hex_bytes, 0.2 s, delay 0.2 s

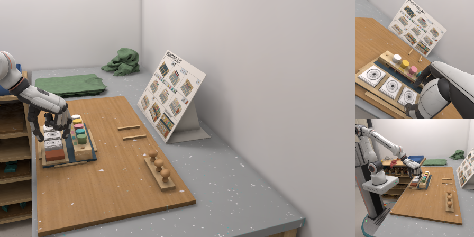R -407 543 1069, 0 100 0, 94 0 34, 35, tips 22 28 177, 22 105 178, 9 63 92, -14 59 82, -31 59 74. Base. Camera 1416, 2 40 92, 100 -4 0

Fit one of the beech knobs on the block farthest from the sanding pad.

6DA9D2741800800800D1E80581D8008017D5800800800800800800800800800800800800800
